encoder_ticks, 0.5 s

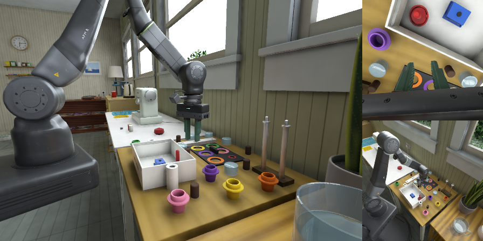R joints 20 40 95 0 45 -30, 468 -217 115, 0 0 -100, -17 99 0, 30. Torso joints 450. Base. Camera 13 -668 298, 65 73 -19, 74 -67 -1
2275,2506,3130,2048,2558,1711,30,450,0,0,2048

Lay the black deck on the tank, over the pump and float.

2234,2561,3027,2047,2606,1510,30,450,0,0,2048
